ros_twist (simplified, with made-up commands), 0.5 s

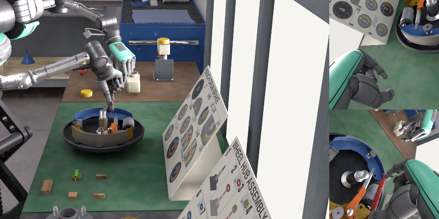R 520 91 171, 23 11 -97, -48 88 -1, 46, tips 15 5 124, 15 87 125, 6 45 63, -10 43 56, -22 42 51. L 400 348 151, -2 0 -100, -93 36 2, 11, tips 15 -28 125, 15 -66 125, 6 -44 74, -10 -40 66, -21 -39 60. Base. Camera 1338 -1214 800, -40 83 -39, 90 44 2

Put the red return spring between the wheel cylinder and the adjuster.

right_twist: {linear: {x: 0.009, y: 0.070, z: -0.117}, angular: {x: 0.00, y: 0.00, z: 0.00}}
right_gripper: {position: 0.031}
right_thumb: {thumb_x: 0.000, thumb_y: 0.000, thumb_z: 0.000}
right_index: {index_x: 0.000, index_y: 0.000, index_z: 0.000}
right_middle: {middle_x: 0.000, middle_y: 0.000, middle_z: 0.000}
right_ring: {ring_x: 0.000, ring_y: 0.000, ring_z: 0.000}
right_little: {little_x: 0.000, little_y: 0.000, little_z: 0.000}
left_twist: {linear: {x: 0.000, y: 0.000, z: 0.000}, angular: {x: 0.00, y: 0.00, z: 0.00}}
left_gripper: {position: 0.011}
left_thumb: {thumb_x: 0.000, thumb_y: 0.000, thumb_z: 0.000}
left_index: {index_x: 0.000, index_y: 0.000, index_z: 0.000}
left_middle: {middle_x: 0.000, middle_y: 0.000, middle_z: 0.000}
left_ring: {ring_x: 0.000, ring_y: 0.000, ring_z: 0.000}
left_little: {little_x: 0.000, little_y: 0.000, little_z: 0.000}
cmd_vel: {linear: {x: 0.000, y: 0.000}, angular: {z: 0.000}}
